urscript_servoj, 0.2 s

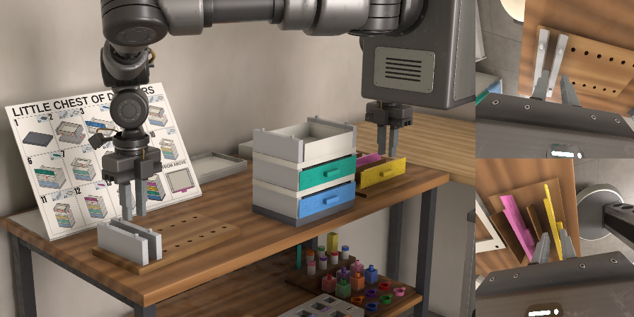R joints 87 39 -123 134 -65 -25 94, 331 -267 871, -1 0 -100, -100 5 1, 21. L joints 94 58 -124 100 -60 -3 -50, 458 454 875, 0 0 -100, 0 -100 0, 24. Torso joints 798. Camera -587 1286 1361, 65 -71 -28, -74 -68 0
servoj([1.5266, 0.6757, -2.1512, 2.3432, -1.1326, -0.4320, 1.6327]) # right
rq_move(207) # right
servoj([1.6328, 1.0152, -2.1560, 1.7467, -1.0406, -0.0601, -0.8642]) # left
rq_move(200) # left
set_torso([0.798])

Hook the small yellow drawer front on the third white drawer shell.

servoj([1.4961, 0.6754, -2.1527, 2.3151, -1.1190, -0.4516, 1.6046]) # right
